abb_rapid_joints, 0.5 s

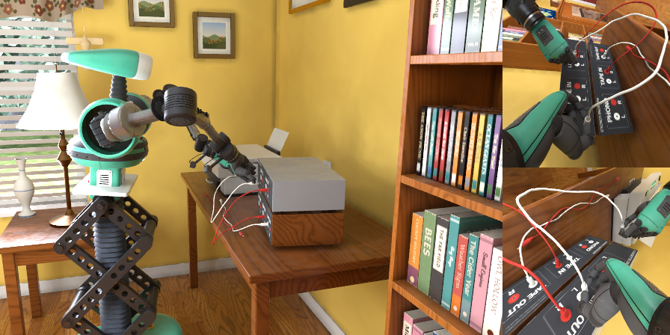R joints 119 37 -127 116 47 -36 -10, 535 -69 962, 76 -25 -60, 1 92 -38, 2, tips 18 34 107, 19 56 108, 7 45 62, -10 43 56, -22 42 51. L joints -55 122 33 129 -6 -33 57, 496 156 941, 68 17 -71, -38 91 -15, 1, tips 17 -34 106, 19 -57 108, 7 -45 64, -10 -43 57, -21 -42 52. Torso joints 276. Base. Camera 315 -1656 1380, 12 97 -22, 99 -12 0
T_ROB_R: MoveAbsJ [118.5,37.0,-127.2,115.7,47.2,-36.2,-9.7], vmax, fine, tool0;
T_ROB_R: g_MoveTo 1.8;
T_ROB_R: Set_thumb [18.3,33.9,106.7];
T_ROB_R: Set_index [18.7,55.9,108.2];
T_ROB_R: Set_middle [6.8,45.4,62.5];
T_ROB_R: Set_ring [-10.1,43.1,55.9];
T_ROB_R: Set_little [-22.1,41.6,50.6];
T_ROB_L: MoveAbsJ [-55.0,122.3,32.9,129.4,-6.4,-33.0,57.5], vmax, fine, tool0;
T_ROB_L: g_MoveTo 1.4;
T_ROB_L: Set_thumb [17.3,-34.3,106.4];
T_ROB_L: Set_index [18.8,-56.7,108.2];
T_ROB_L: Set_middle [6.7,-44.8,63.5];
T_ROB_L: Set_ring [-10.0,-43.0,57.1];
T_ROB_L: Set_little [-21.4,-41.7,51.7];
Set_torso [276.5];
Set_base [0.0,0.0,0.0];

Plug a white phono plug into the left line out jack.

T_ROB_R: MoveAbsJ [115.9,36.4,-126.7,110.2,55.4,-31.4,-20.1], vmax, fine, tool0;
T_ROB_R: g_MoveTo 0.2;
T_ROB_R: Set_thumb [19.5,43.1,102.5];
T_ROB_R: Set_index [20.5,47.0,102.5];
T_ROB_R: Set_middle [6.8,45.0,62.8];
T_ROB_R: Set_ring [-10.4,42.5,56.2];
T_ROB_R: Set_little [-21.6,41.6,51.0];
T_ROB_L: MoveAbsJ [-54.7,122.3,32.8,129.5,-6.3,-33.0,57.4], vmax, fine, tool0;
T_ROB_L: g_MoveTo 0.0;
T_ROB_L: Set_thumb [17.6,-38.4,104.5];
T_ROB_L: Set_index [18.8,-52.7,106.1];
T_ROB_L: Set_middle [6.6,-44.8,63.4];
T_ROB_L: Set_little [-21.0,-41.7,51.8];
Set_base [-0.1,0.0,0.0];
